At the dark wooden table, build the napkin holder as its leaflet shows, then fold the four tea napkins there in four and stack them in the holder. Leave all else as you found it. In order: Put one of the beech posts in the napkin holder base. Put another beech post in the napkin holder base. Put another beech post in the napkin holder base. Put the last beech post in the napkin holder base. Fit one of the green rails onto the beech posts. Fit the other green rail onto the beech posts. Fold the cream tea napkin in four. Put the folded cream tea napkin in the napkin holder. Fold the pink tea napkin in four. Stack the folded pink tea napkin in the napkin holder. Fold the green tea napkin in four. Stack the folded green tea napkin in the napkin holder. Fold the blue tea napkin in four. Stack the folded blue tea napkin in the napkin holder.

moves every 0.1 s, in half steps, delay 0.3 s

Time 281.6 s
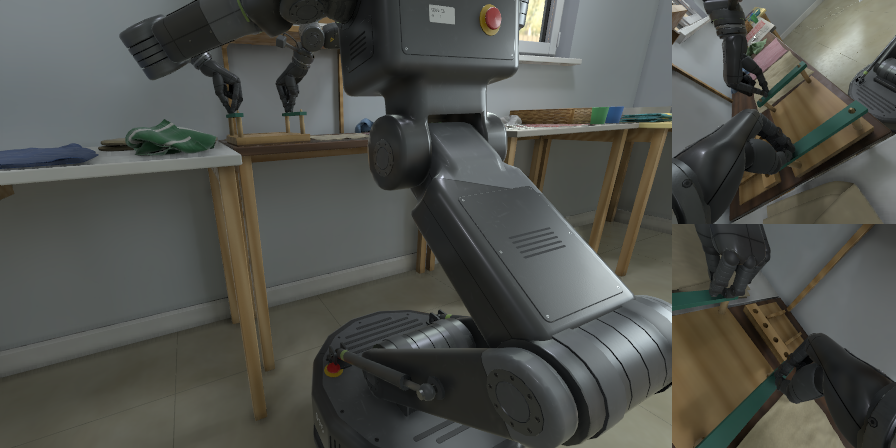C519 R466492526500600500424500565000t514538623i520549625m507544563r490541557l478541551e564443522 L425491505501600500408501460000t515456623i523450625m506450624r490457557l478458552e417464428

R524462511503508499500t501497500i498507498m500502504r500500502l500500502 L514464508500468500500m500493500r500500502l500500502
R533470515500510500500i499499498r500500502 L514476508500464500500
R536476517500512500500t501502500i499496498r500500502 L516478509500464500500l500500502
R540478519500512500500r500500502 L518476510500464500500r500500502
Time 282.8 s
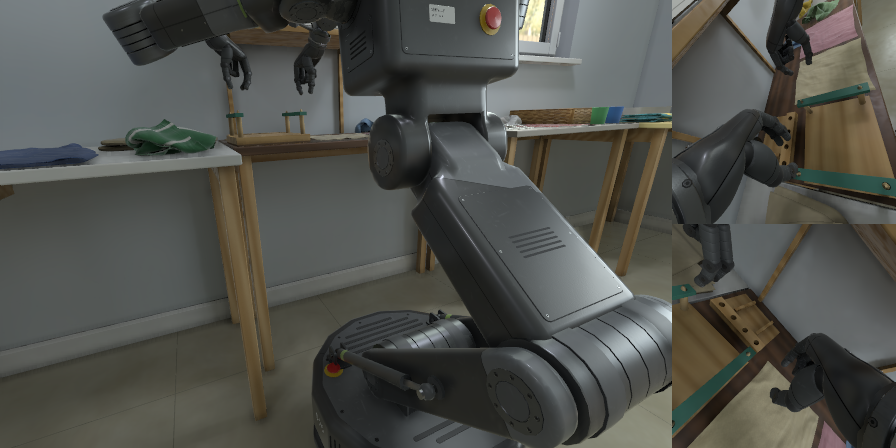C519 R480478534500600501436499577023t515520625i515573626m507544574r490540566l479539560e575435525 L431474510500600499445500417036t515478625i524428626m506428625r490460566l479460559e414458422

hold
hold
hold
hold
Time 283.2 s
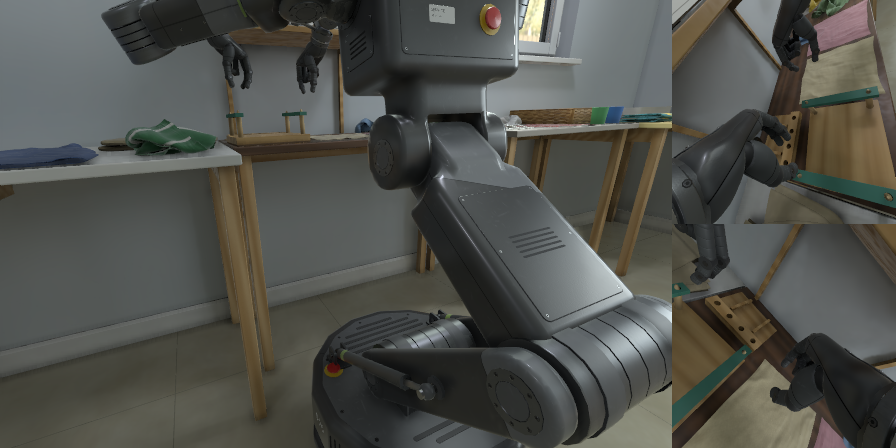C519 R481477534500600501437500578022t515521624i515572626m507544574r490540566l479539560e576434525 L431473510500600500449500414036t515478625i524428626m506428625r490460566l479460559e414458422

R504500500
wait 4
Rt500495501i501507501m499500506
Rt500484501i500518501m498507526
Rt500474500i503526500m498529545
Rt501473498i508525498m500551541
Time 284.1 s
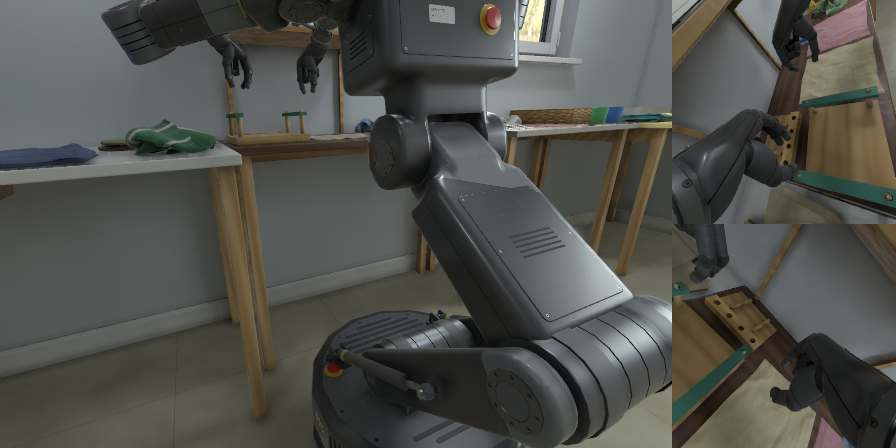C519 R482477535500600501437500578022t515521625i515573626m507544575r490540566l479539560e577434525 L432474510500600500449500414036t515478625i524428626m506428625r490460566l479460559e414458422

Ri506515497m500553522
Rt500492498i505506498m502531504
Rm501515499
hold
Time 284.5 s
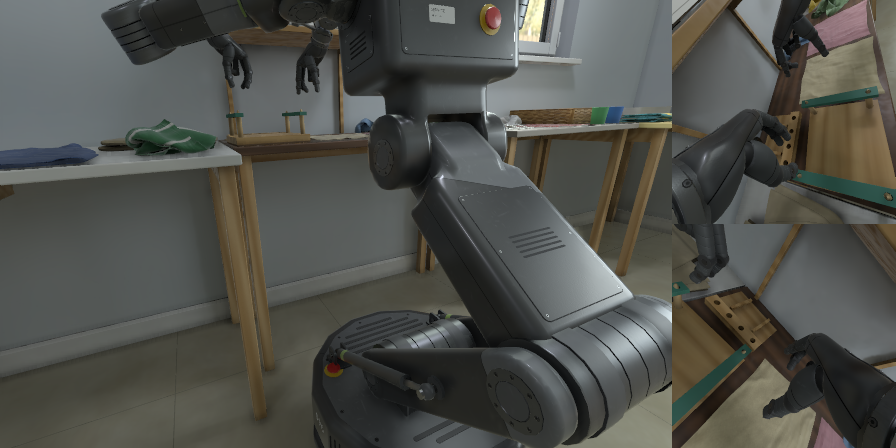C519 R482477535500600501437500578085t515492624i521602625m505582624r490540566l479539560e577434525 L432474510500600500449500414036t515478625i524428626m506428625r490460566l479460559e414458422

B499498500
B497491500
B494478500
B490463500
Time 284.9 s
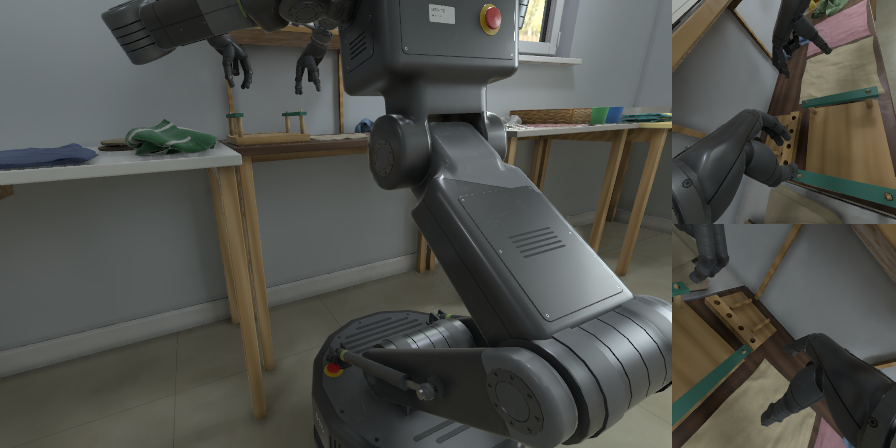C519 R482477535500600501437500578096t515488623i523602626m506606625r490540566l479539560e577434525 L432474510500600500449500414036t515478625i524428626m506428625r490460566l479460559e414458422

B486451500
B483443500
R504496497 B481438500
B482439500
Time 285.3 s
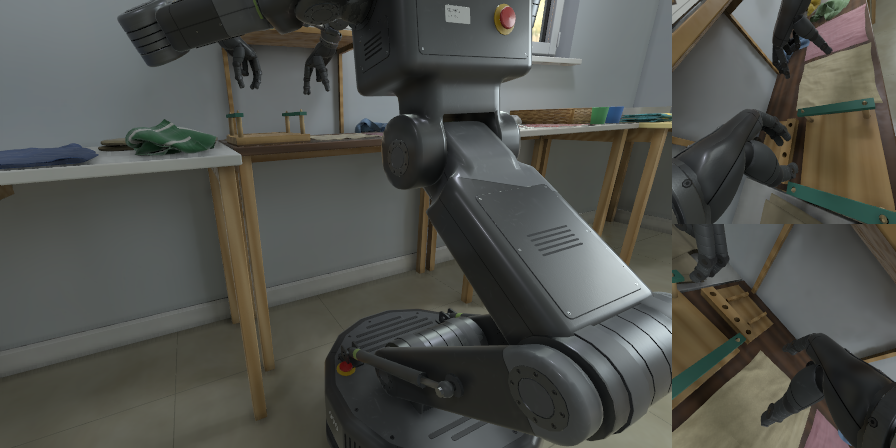C519 R492477536501600501437500578096t515488623i523602626m506606625r490540566l479539560e585434527 L442474512500600500449500414036t515478625i524428626m506428625r490460566l479460559e422458423

B483442500
B486450500
B488461500
B492475500
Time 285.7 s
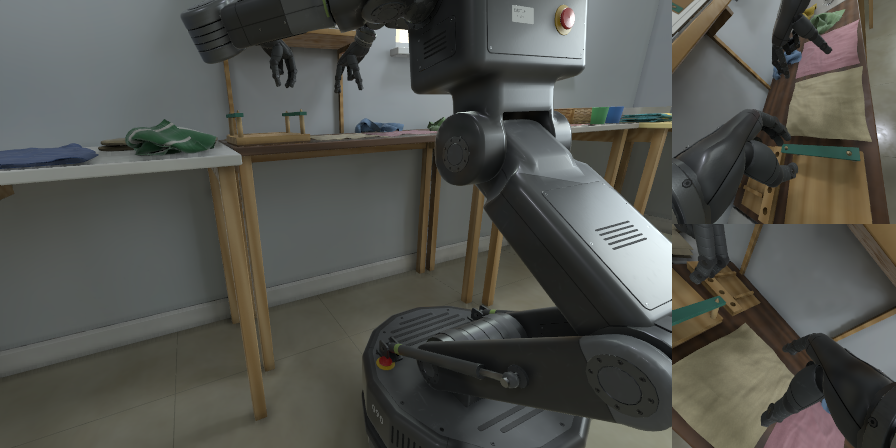C519 R518477539500600501437500578096t515488623i523602626m506606625r490540566l479539560e610434530 L468473515500600500449500414036t515478625i524428626m506428625r490460566l479460559e447458426

B497489500
hold
hold
hold
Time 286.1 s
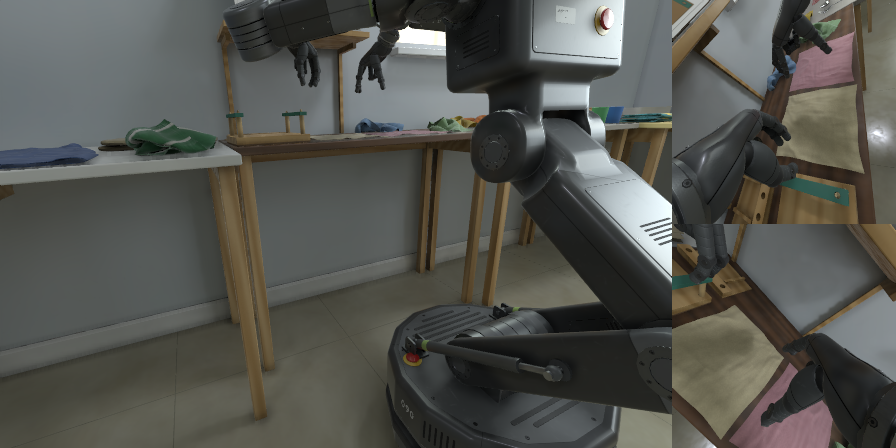C519 R534477542500600501437499578096t515488623i523602626m506606625r490540566l479539560e627434532 L484473518499600500449500414036t515478625i524428626m506428625r490460566l479460559e464458429

hold
hold
hold
hold
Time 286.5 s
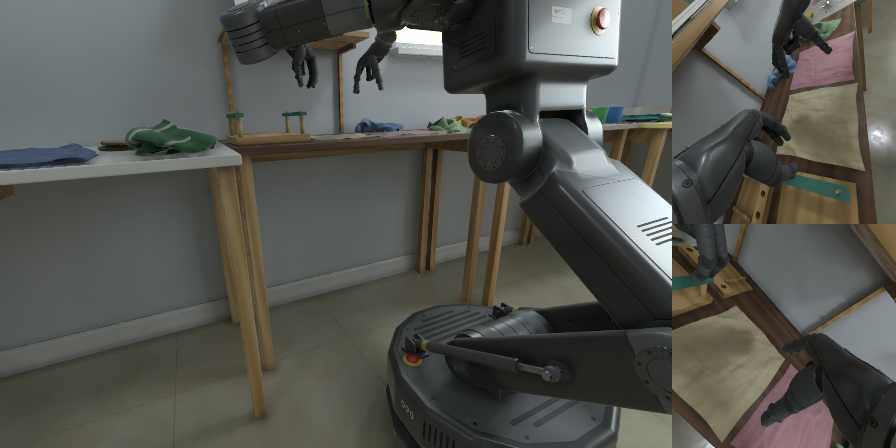C519 R532477542501600501437500577096t515488623i523602626m506606625r490540566l479539560e627434532 L482474517500600500449500414036t515478625i524428626m506428625r490460566l479460559e465458429

hold
hold
hold
R502502501t500502501i501500500m500496501 L504500500500494500500
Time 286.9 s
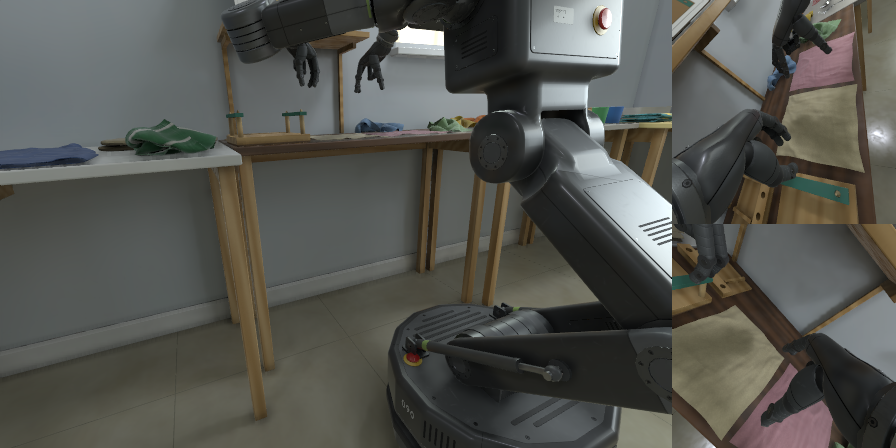C519 R533477542500600501437500578096t515488623i523602626m506606625r490540566l479539560e628434532 L483474518500600500449500414036t515478625i524428626m506428625r490460566l479460559e465458429

R501510503t500508502i500494500m500491501 L505504503500488500500
R499520506500502500500t500512501i500491499m500488500 L508508507500480500500
R499526506t500513501i500492499m500489500 L509512509500476500500
R498528508499504502500i500492499m500489500 L510514510500472500500
R498528508i500488500m500488500 L510514510500472500500
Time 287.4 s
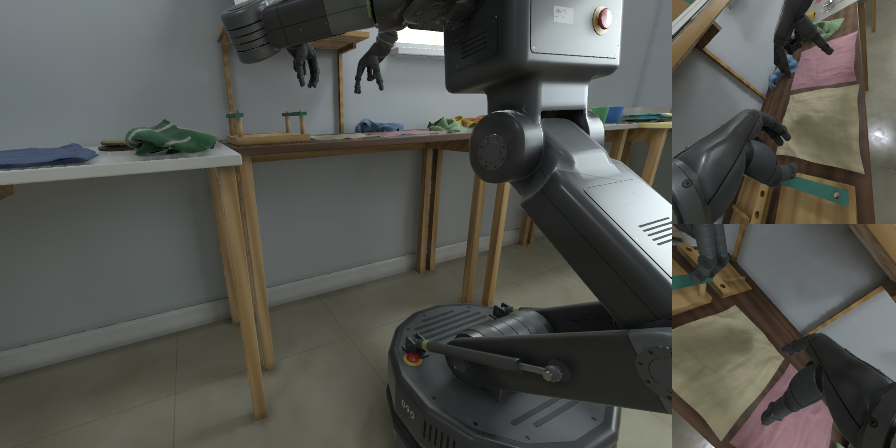C519 R533478542500600501437500578095t515490624i524599626m506602626r490540566l479539560e627435532 L483474518500600500452500412036t515478625i524428626m506428625r490460566l479460559e465458428

R498528508500504500500t500503498i500487500m500488500 L510512510500472500500
R498530508t500507499i500488500m500488500 L509512512500472500500
R496528507500504500500t500509500i500495500m501493500 L509514512499472502500
R499528506t500511500i500495500m501495500 L510514510501472503500
